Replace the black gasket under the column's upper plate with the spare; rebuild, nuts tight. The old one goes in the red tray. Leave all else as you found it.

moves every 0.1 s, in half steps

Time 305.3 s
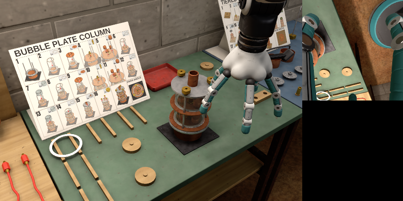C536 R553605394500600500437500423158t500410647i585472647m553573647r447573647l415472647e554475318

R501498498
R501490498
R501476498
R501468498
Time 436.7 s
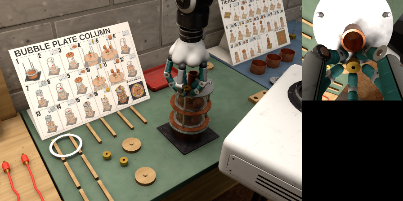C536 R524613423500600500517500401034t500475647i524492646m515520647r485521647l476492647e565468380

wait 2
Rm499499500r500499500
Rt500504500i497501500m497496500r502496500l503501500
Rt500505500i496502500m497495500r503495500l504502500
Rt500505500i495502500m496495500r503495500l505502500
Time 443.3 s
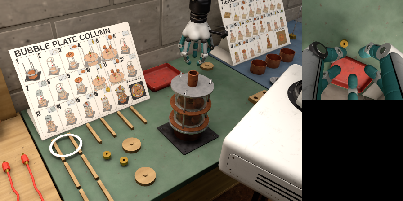C536 R540630498500600500401500489044t500470646i529491647m518525647r482524647l471491646e562497427

R488438415500544500500
R486444409498544499500
R486446409497546501500
R486448409497546501500
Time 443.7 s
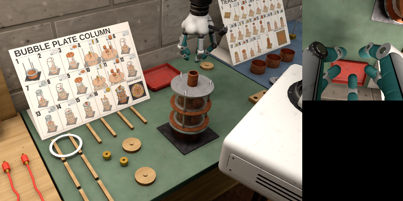C536 R537619482500600501402500518044t500470646i529491647m518525647r482524647l471491646e563482412

R487448408498544499500
R486446409498544499500
R486446409497544501500
R488448410497544501500
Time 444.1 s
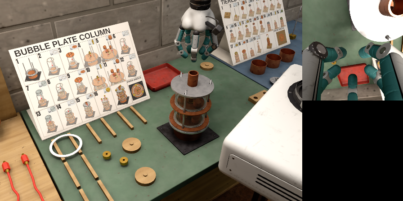C536 R534606460500600501416500554044t500470646i529491647m518525647r482524647l471491646e566472394

R488448410500544500500
R487448412500542500500
R489454418497540501500
R491474439497530501500
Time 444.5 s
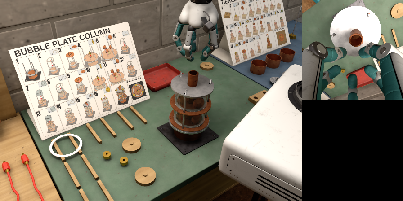C536 R531595440500600501437499578044t500470646i529491647m518525647r482524647l471491646e573466376

R495492461497518501500
R498500483
hold
hold
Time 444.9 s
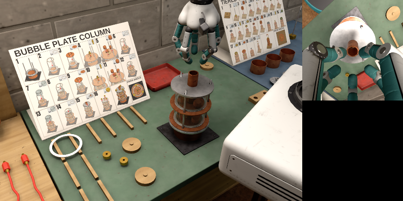C536 R530594435500600500444500583044t500470646i529491647m518525647r482524647l471491646e575465372

R502500501500500500500
hold
hold
R503518499
R503540499
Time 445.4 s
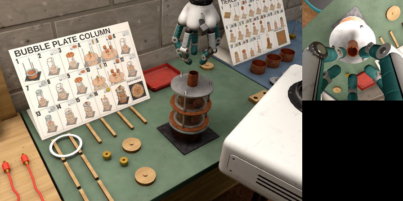C536 R530596435500600500444500583044t500470646i529491647m518525647r482524647l471491646e574465373

R503554499
R502556501
R503546499
R503532499
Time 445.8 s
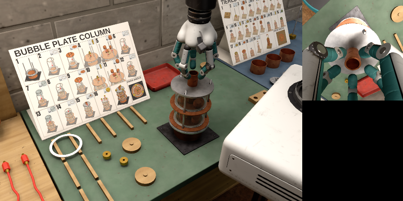C536 R530608435500600500444500583044t500470646i529491647m518525647r482524647l471491646e568467381

R503514499
hold
R503498499
hold
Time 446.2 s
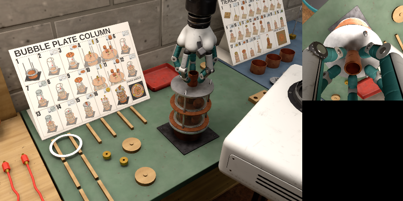C536 R530610435500600500444500583044t500470646i529491647m518525647r482524647l471491646e567468382

hold
Rt500501500i498500500m499498500r501498500l501500500
Rt500504500i495501500m497495500r503496500l504501500
Rr503496500
Rt500504500i495502500m497495500r503496500l504501500
Rt500504500i495502500m496495500r503496500l504501500
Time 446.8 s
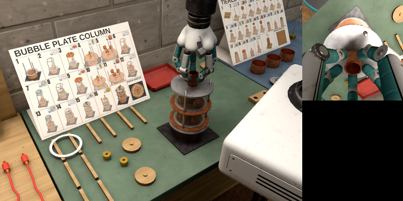C536 R530610435500600500444500583035t500474646i524492647m515520647r485521647l475492646e567468382

Rt500504500i495502500m496495500r503496500l504501500
Rt500504501i495502500m496495500r503495500l504501501
Rt500504500i495502500m499499499r503495500l504502500
Rt500505500i499500500r501499500l505502500
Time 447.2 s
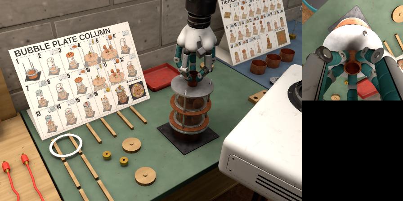C536 R530609435500600500444500583027t500478647i520493647m513517648r487517648l479493647e567468382

R503500499t500500499i500500499l506502499
Rt500504498i493502497m495493497r505494496l504501498
Rt500508495i486504493m491487493r509487492l510503494
Rt500510495i484505492m489486492r510486492l512504493
Rm490487492
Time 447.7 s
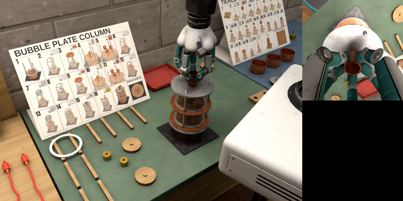C536 R530610435500600500444500583024t500480646i519494647m512516647r488516647l481494646e567468382

hold
Rt500510495l513504493
Ri485505492r511487491
Ri484506492m490487492
Rt500511495i484506491l514504492
hold
R504498497i483506491m489486491r512486491l514505492
Rr512486490
Rr512485490l515505492
Rt500512494i482506490m488485490
Rr513485489l516505491
R503492499m488484490r513484489
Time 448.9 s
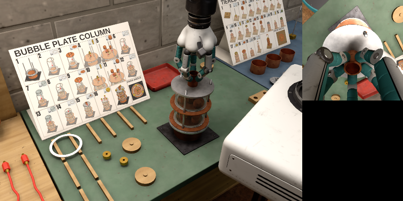C536 R530610435500600500444500583024t500480646i519494647m512516647r488516647l481494646e567468382

R503484499i481506489m488484489
R502468501t500513493m487484489r514484488l517505490
R504446502
R511428513
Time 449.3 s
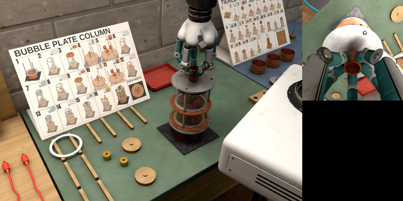C536 R530604435500600500444500583024t500480646i519494647m512516647r488516647l481494646e571466378

R526420532
R543444556
R556486574
R560522583
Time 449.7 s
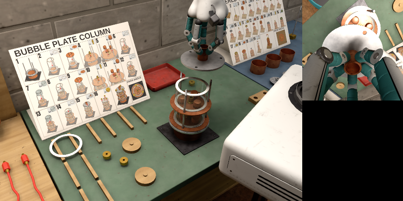C536 R539593446500600500444500583024t500480646i519494647m512516647r488516647l481494646e575466376

R562536584
R563540583
R562542580
R558550575
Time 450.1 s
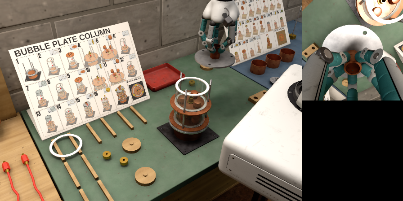C536 R552602464500600499444500583024t500480646i519494647m512516647r488516647l481494646e573470393

R553560571
R543576556
R530590538
R518600521
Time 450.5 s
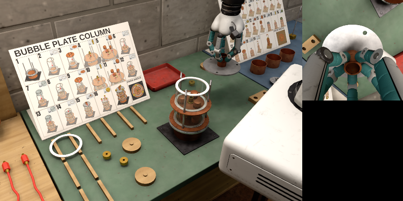C536 R561617476500600499444500583024t500480646i519494647m512516647r488516647l481494646e573480411

R508604506
R501606498
R499604497
R499592497
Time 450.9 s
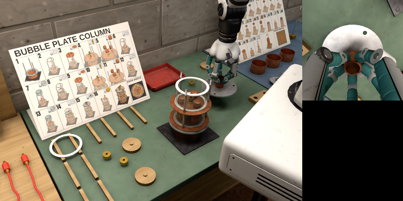C536 R562643478500600499444500583024t500480646i519494647m512516647r488516647l481494646e571493426

R500574496
R500552496
R500530496
R499512497
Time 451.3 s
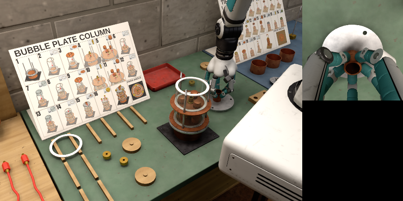C536 R562656478500600500444500583024t500480646i519494647m512516647r488516647l481494646e570502433

R499502497
hold
Rr515485489
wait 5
R500494496
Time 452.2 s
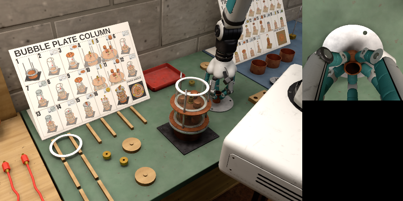C536 R562657478500600500444500583024t500480646i519494647m512516647r488516647l481494646e570503434

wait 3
R501498498t500506497i490503495m493491495r508492495l509503496
Rt500501500i499500500m500499500r500499500l501500500
Rt500499500i501500500m500501500r500501500l499500500
R499496497m500501500r500501500
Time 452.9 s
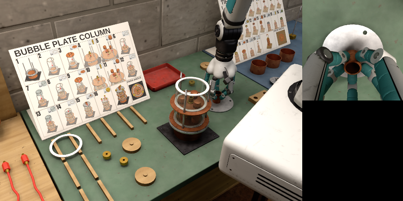C536 R562657478500600500444500583026t500479647i520494648m513517648r487517648l480493647e570503434

Rt500499499i500500499m500501499r500501499l499500499
R501496498i501500499r500501499
R501482498t500495499i505498499m503504499r497504499l496499499
R501464498t500491500i510497499m505507500r495508499l492497500
R501438498t500489501i511496500m506509500r494509500l489496501
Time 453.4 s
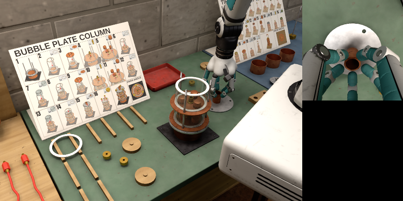C536 R562655478500600500444500583033t500475646i523493646m514519647r486519647l477493646e570500431

R501418498t500489501i511496501m507509500r493509500l489496501
R501404498t500490500i510497500m507509499r493509500l489496500
R499400497t500489500i510497500m507509500r493509500l489497500
R497400494t500489500i511496500m507510500r493510500l488496500
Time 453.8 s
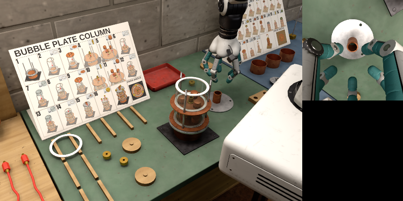C536 R562634478500600501444499583063t500460647i537488646m523531646r477532647l463488647e572487420

R493402487t500489500i511496500m507510500r493510500l488496500
R483408473t500489500i511496500m507510500r493510500l488496500
R470418455t500489500i511496500m507510500r493509500l489497500
R457438439t500489500i512496500m507510500r493509500l489497500
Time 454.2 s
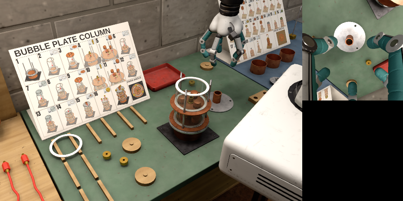C536 R559616474500600501444499583087t500447647i548484647m530541647r470542647l451484647e573476405

R449456428t500489500i512496500m507510500r493509500l489496500
R444470421t500492500i509497500m506508500r495508500l491497500
R442476420
R442478420
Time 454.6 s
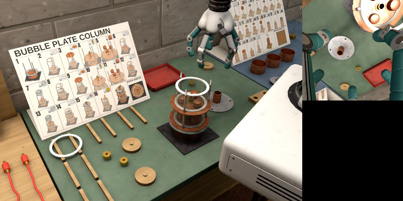C536 R545606456500600501444500583114t500435647i561480647m538553647r462552647l438480647e571470390

R444478421
R446480422i501500500
R449482428
R462494448
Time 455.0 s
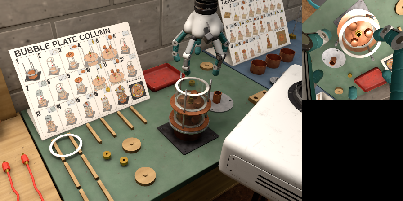C536 R533602439501600501444500583115t500434647i562480647m539553647r462553647l437480647e571467379

R478508468
R490510488
R499504497
hold
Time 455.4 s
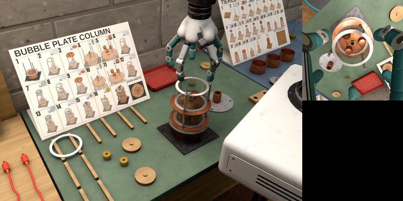C536 R530603435500600500444500583115t500434647i562480647m539553647r462553647l437480647e570467378

hold
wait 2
R504498502
hold
R502500501
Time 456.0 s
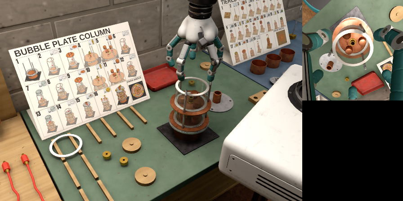C536 R530603435500600500444500583115t500434647i562480647m539553647r462553647l437480647e571466378

R502500501
hold
R502502501
R503516499
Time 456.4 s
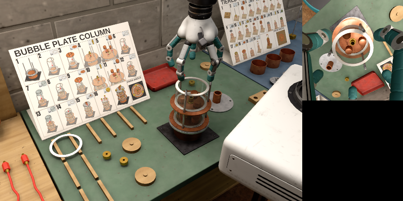C536 R530604435500600500444500583115t500434647i562480647m539553647r462553647l437480647e570467378

R503534499
R502554501
R502564501
R503562499
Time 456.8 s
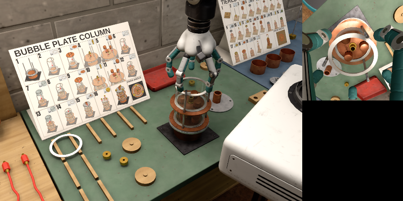C536 R530615435500600500444500583115t500434647i562480647m539553647r462553647l437480647e565470386

R501554498
R501540498
R503528499
R503514499
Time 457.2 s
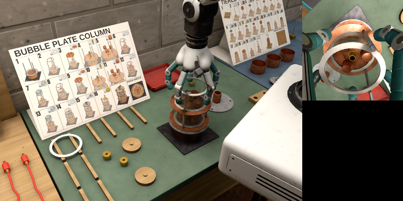C536 R530624435500600500444500583115t500434647i562480647m539553647r462553647l437480647e559473394

R503502499
hold
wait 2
Rt500502500i499500500m499499500r500499500l501500500
Rt500505500i496501500m497496500r502497500l504501500
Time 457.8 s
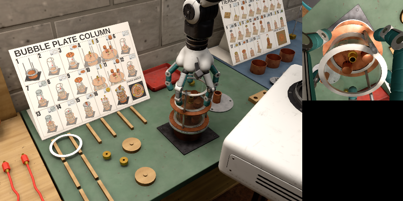C536 R530625435500600500444500583115t500435647i562480647m539553647r462553647l437480647e559474394

hold
Ri496502500m497496500r502497500l504501500
Ri496502500m497496500r503496500l504502500
Ri496502500m497496500l504502500
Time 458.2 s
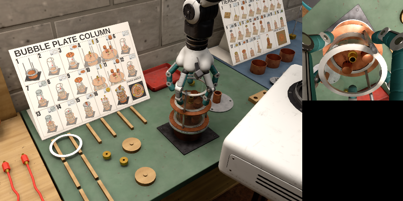C536 R530625435500600500444500583104t500439647i557482647m535548647r465549647l442481647e559474394

Rt500501500i495501500m497496500r503496500l504502500
Rt500503500i495501500m497496500r503496500l504501500
Rt500504500i495501500m497496500r503496500l505501500
Rt500504500i495502500m499500500r503496500l505501500
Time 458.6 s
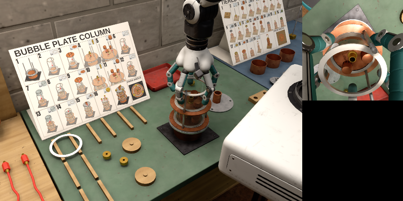C536 R530625435500600500444500583098t500442647i553482647m533545647r467546647l446483647e559474394

Rt500505500i501500500m500501500r500500499l500500499
Rt500501500i499501500m499499500r501499500l501500500
Rt500503499i493502499m496493499r504494499l506502499
Rt500506499i488503499m493489499r507490499l511504499
Rt500507499
Rm494492499
hold
Rl510503499
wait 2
R503490499
R503480499
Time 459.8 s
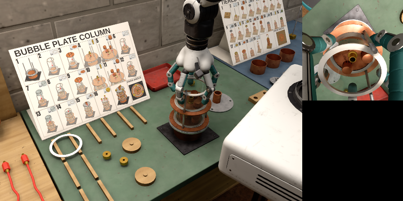C536 R530624435500600500444500583094t500444647i552483647m532544647r468544647l447483647e560473393

R502466501
R503454499
R503446499
R503444499
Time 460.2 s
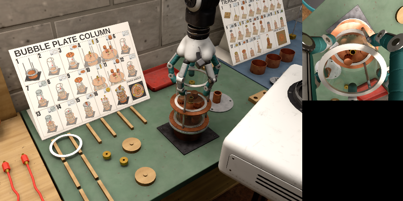C536 R530615435500600500444500583094t500444647i552483647m532544647r468544647l447483647e564470387

R500444500
R502442501
R503438504
R509434509
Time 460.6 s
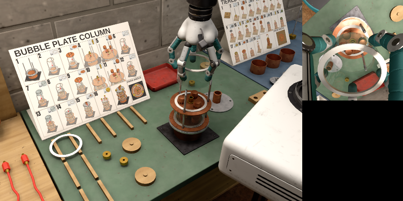C536 R530603435500600500444500583094t500444647i552483647m532544647r468544647l447483647e571466378

R526440532
R543456556
R553492571
R559526578
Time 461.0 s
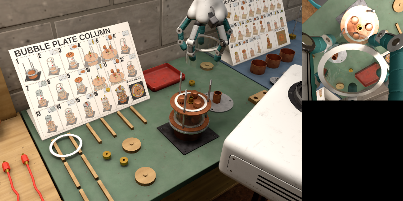C536 R538595446500600500444500583094t500444647i552483647m532544647r468544647l447483647e574466377

R559544578
R559546576
R559548576
R557552573
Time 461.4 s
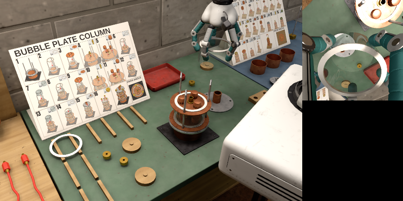C536 R549603461500600499444500583094t500444647i552483647m532544647r468544647l447483647e572471394

R551562567i490504499m493493499r506492499
R545572560
R536584544
R524596528
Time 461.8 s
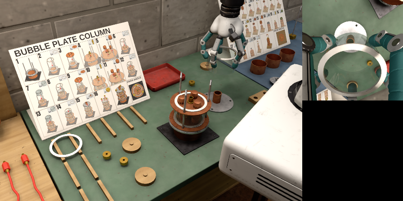C536 R560618475500600499444500583094t500444647i552483647m532544647r468544647l447483647e573480411

R511602513
R504604502
R501596498
R500586496
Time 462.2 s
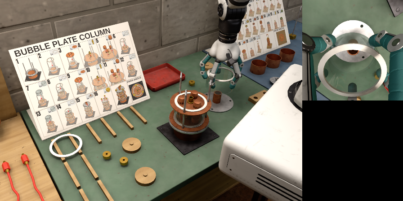C536 R562640478500600499444501583094t500444647i552483647m532544647r467544647l447483647e571493426

R500568496i490503498m494492498
R500552496
R499534497
R501518498
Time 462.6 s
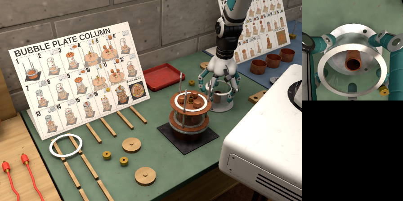C536 R562656478500600500444500583094t500444647i552483647m532544646r467544647l447483647e570502433

R501506498
hold
hold
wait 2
R500498496m495492499r507493499l510504499
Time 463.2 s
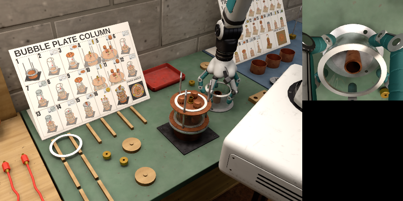C536 R562657478500600500444500583094t500444647i552483646m532544646r467544647l447483647e570503433

hold
hold
R499496497
hold
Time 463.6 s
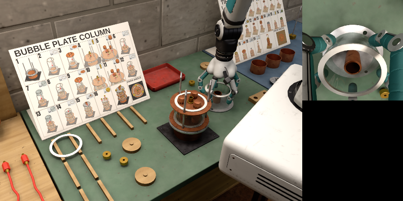C536 R562657478500600500444500583094t500444647i552483646m532544646r468544647l447483647e570503433

hold
Rt500503500i495501500m497496500r503496500l505502500
Rt500499500i499500500m499500500r500499500l500500501
Ri501500500m500501500r500501500l499500500
Rm500501500r500501500
Rt500499500i501500500m501501500r500501500l499500500
Ri501500500r499501500
Rt500495500i505498500m503504500r497504500l495498500
R501496498t500492500i508497500m505507500r495507500l493497500
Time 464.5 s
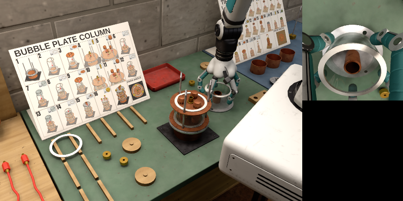C536 R562657478500600500444500583103t500439647i556482647m534547647r466548647l443482647e570502433

R501482498t500490500i510497500m507509500r493509500l490496500
R501464498t500489500i511497500m507510500r493509500l490496500
R501440498t500489500i511497500m507510500r493509500l489496500
R501418498t500489500i511496500m507510500r493509500l489497500
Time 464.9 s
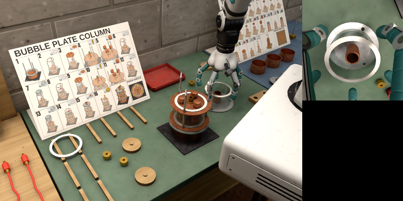C536 R562649478500600500444500583127t500427647i567478647m542557647r458557647l432478647e570497429

R501404498t500492500i510497500m506508500r494508500l491497500
R501400498r496505499l494498499
R500400496
R496400491
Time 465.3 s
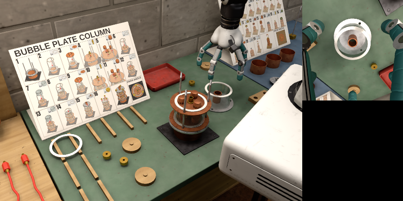C536 R562625477500600501444499583145t500419647i577475647m548565647r453565647l423475647e573484416

R485408476
R473418461
R460438443
R448458430
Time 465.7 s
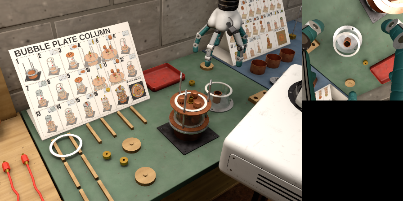C536 R556610470500600501444499583146t500419647i577475647m548565647r452565646l423475647e573474401

R443476423
R442488420
R443492418
R443492418
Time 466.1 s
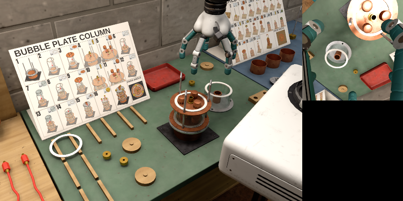C536 R542607450501600501444500583146t500419647i577475647m548565647r452565646l423475646e570469389

R443492423
R447494429
R459496445
R475496462
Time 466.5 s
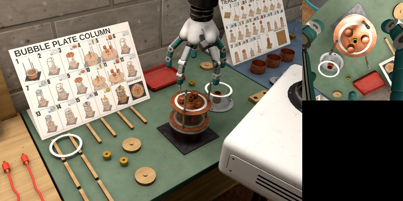C536 R531606436501600501444500583146t500419647i577475647m548565647r452565646l423475646e569467380

R489496483
hold
hold
R502500501
